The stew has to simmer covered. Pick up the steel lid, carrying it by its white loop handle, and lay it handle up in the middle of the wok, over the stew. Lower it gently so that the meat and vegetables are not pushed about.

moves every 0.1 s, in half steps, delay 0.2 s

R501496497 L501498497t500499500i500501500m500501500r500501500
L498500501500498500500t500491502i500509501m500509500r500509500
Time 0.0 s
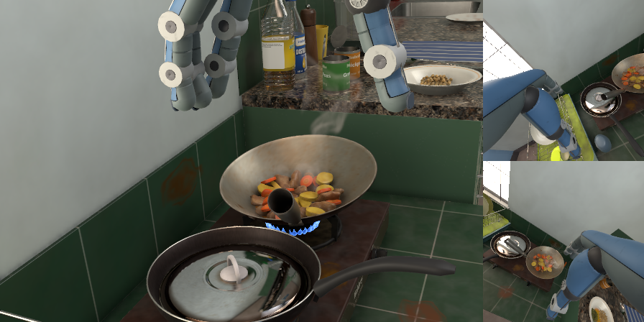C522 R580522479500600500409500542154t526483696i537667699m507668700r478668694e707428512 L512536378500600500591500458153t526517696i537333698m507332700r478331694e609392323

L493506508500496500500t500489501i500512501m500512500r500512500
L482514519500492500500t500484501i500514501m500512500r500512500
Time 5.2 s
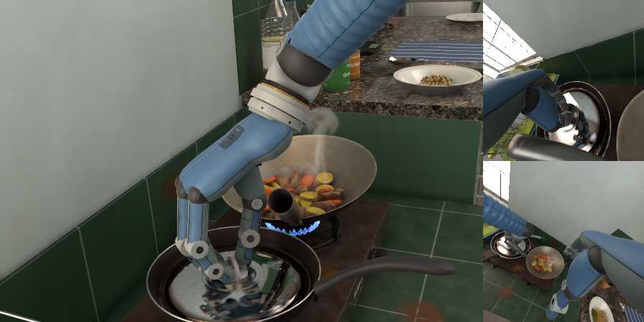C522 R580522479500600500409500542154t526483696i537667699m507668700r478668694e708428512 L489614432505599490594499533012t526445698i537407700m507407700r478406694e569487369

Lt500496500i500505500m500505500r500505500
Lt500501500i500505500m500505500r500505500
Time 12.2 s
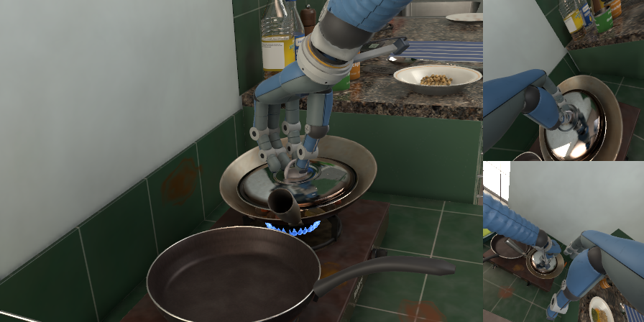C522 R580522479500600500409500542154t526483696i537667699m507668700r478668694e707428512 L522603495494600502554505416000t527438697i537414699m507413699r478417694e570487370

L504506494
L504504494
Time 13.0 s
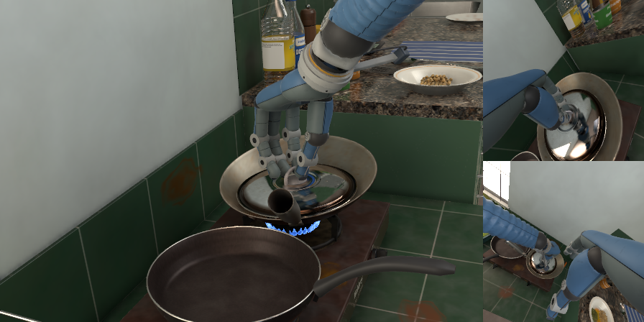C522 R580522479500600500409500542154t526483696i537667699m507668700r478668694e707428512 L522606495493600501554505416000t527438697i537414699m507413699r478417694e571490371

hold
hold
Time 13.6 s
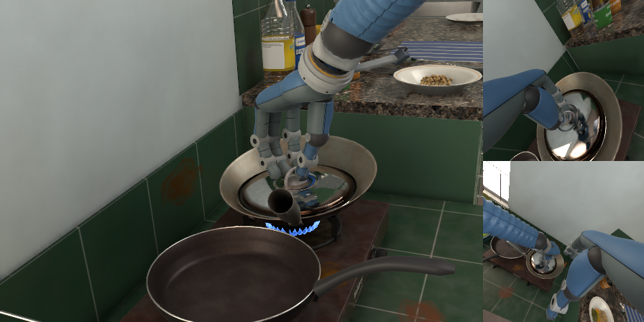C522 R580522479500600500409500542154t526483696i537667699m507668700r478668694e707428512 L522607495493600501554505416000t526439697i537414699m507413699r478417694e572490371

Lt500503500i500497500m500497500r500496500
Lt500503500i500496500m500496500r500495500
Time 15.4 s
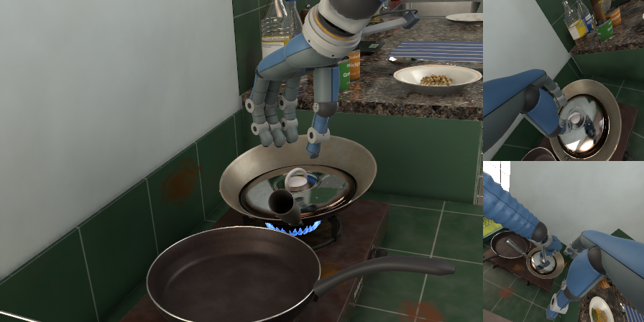C522 R580522479500600500409500542154t526483696i537667699m507668700r478668694e707427512 L523588489492600503554507416049t526463698i537388700m507388700r478387694e569472366

L528382435
L527400442
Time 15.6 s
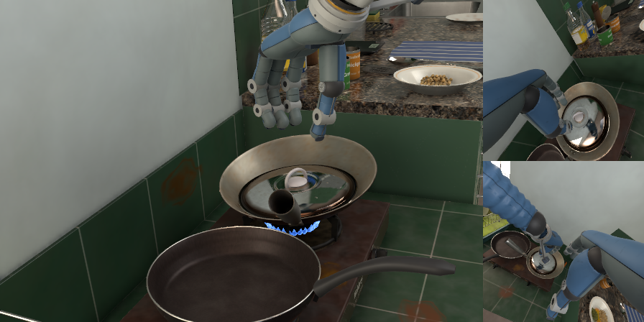C522 R580522479500600500409500542154t526483696i537667699m507668700r478668694e707427512 L525578484492600503554507416050t526463698i537387700m507387700r478386694e569460362

L524420452
L516448467e483484466
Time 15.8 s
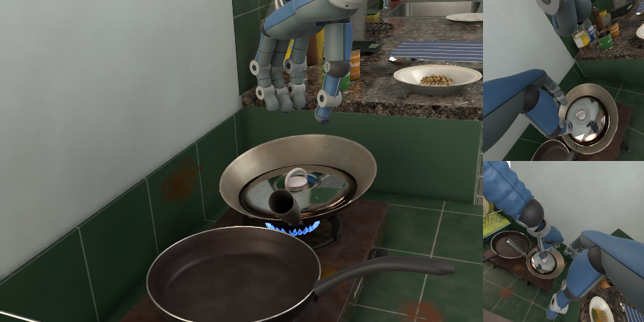C522 R580522479500600500409500542154t526483696i537667699m507668700r478668694e707427512 L527569479492600503554507416050t526463698i537387700m507387700r478386694e570450357

Le480508480
hold
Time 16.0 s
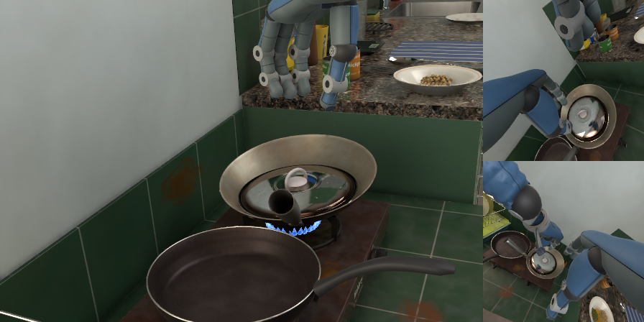C522 R580522479500600500409500542154t526483696i537667699m507668700r478668694e707427512 L528563476492600503554507416050t526463698i537387700m507387700r478386694e570442353

hold
hold
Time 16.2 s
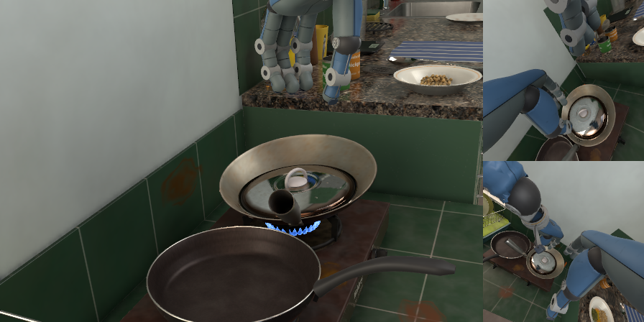C522 R580522479500600500409500542154t526483696i537667699m507668700r478668694e707427512 L529561475492600502554506416050t526463698i537387700m507387700r478386694e570440351

hold
hold
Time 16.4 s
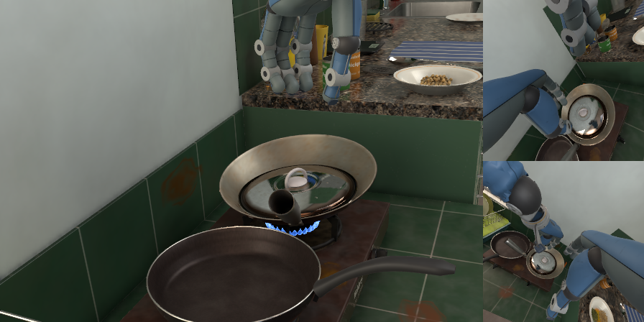C522 R580522479500600500409500542154t526483696i537667699m507668700r478668694e707427512 L529562475493600502554505416050t526463698i537387700m507387700r478386694e569441350

hold
hold
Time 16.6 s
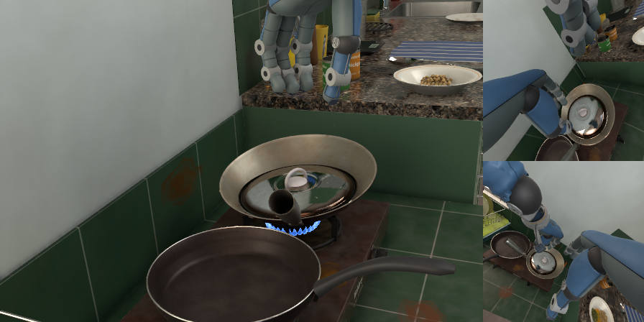C522 R580522479500600500409500542154t526483696i537667699m507668700r478668694e707427512 L529562475493600502554505416050t526463698i537387700m507387700r478386694e569441350

hold
hold
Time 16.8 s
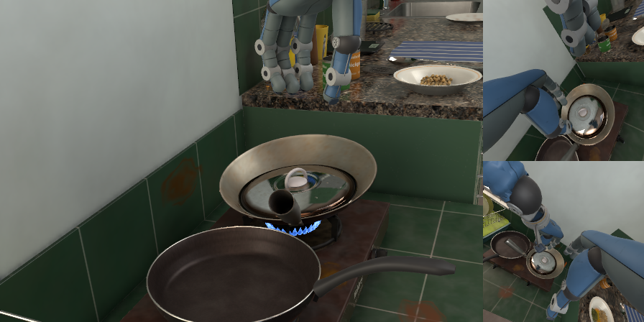C522 R580522479500600500409500542154t526483696i537667699m507668700r478668694e707427512 L529561475493600501554505416050t526463698i537387700m507387700r478386694e569441350

hold
hold
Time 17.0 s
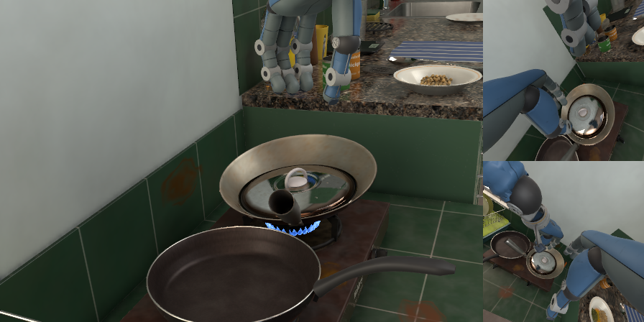C522 R580522479500600500409500542154t526483696i537667699m507668700r478668694e707427512 L529562475493600501554505416050t526463698i537387700m507387700r478386694e569441350

hold
hold
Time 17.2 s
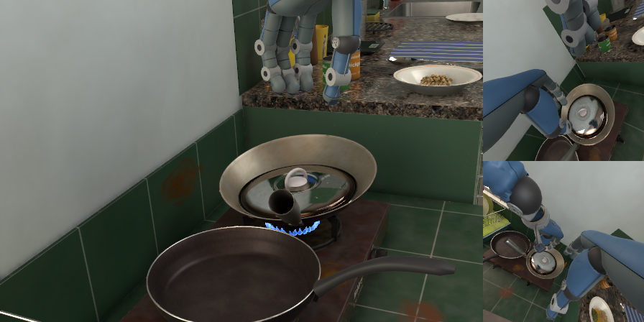C522 R580522479500600500409500542154t526483696i537667699m507668700r478668694e707427512 L529562475493600501554505416050t526463698i537387700m507387700r478386694e569441350

hold
hold
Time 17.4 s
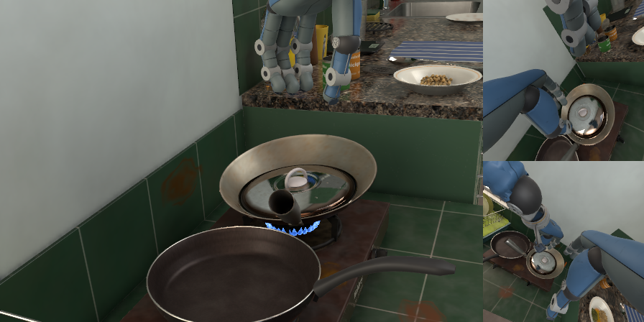C522 R580522479500600500409500542154t526483696i537667699m507668700r478668694e707427512 L529562475493600501554505416050t526463698i537387700m507387700r478386694e569441350

hold
hold
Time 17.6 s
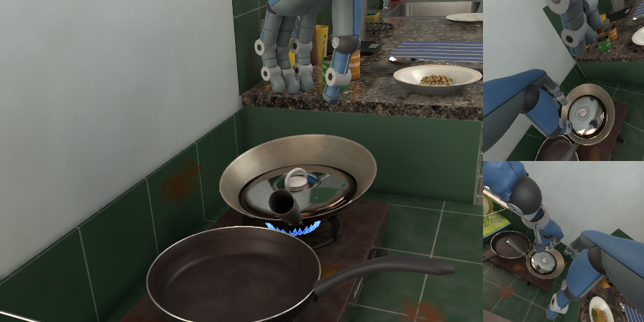C522 R580522479500600500409500542154t526483696i537667699m507668700r478668694e707427512 L529562475493600501554505416050t526463698i537387700m507387700r478386694e569441350

hold
hold
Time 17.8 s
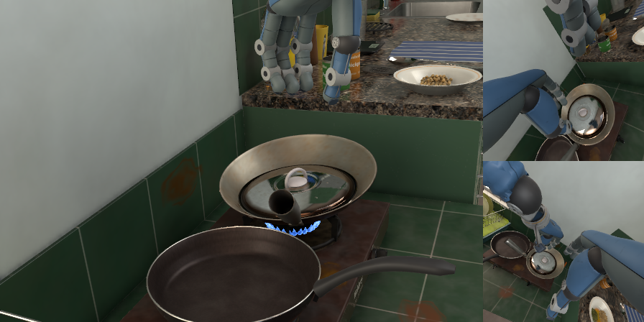C522 R580522479500600500409500542154t526483696i537667699m507668700r478668694e707427512 L529562475493600501554505416050t526463698i537387700m507387700r478386694e569441350

hold
hold
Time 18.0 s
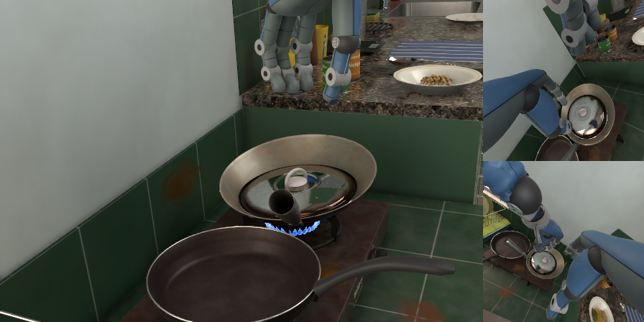C522 R580522479500600500409500542154t526483696i537667699m507668700r478668694e707427512 L529562475493600501554505416050t526463698i537387700m507387700r478386694e569441350

hold
hold
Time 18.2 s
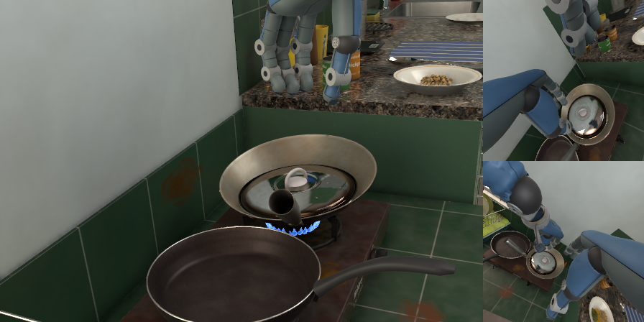C522 R580522479500600500409500542154t526483696i537667699m507668700r478668694e707427512 L529562475493600501554505416050t526463698i537387700m507387700r478386694e569441350

hold
hold
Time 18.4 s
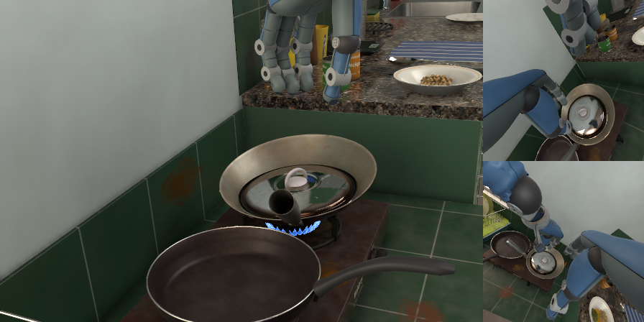C522 R580522479500600500409500542154t526483696i537667699m507668700r478668694e707427512 L529562475493600501554505416050t526463698i537387700m507387700r478386694e569441350

hold
hold
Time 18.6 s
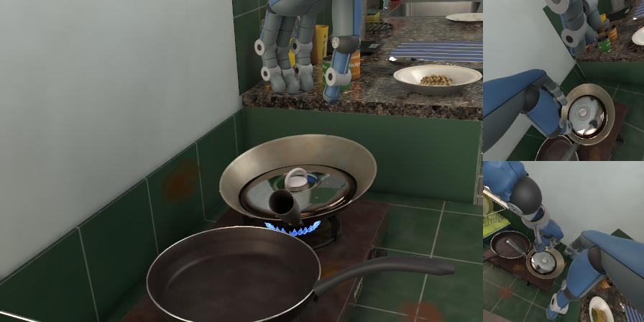C522 R580522479500600500409500542154t526483696i537667699m507668700r478668694e707427512 L529562475493600501554505416050t526463698i537387700m507387700r478386694e569441350

done
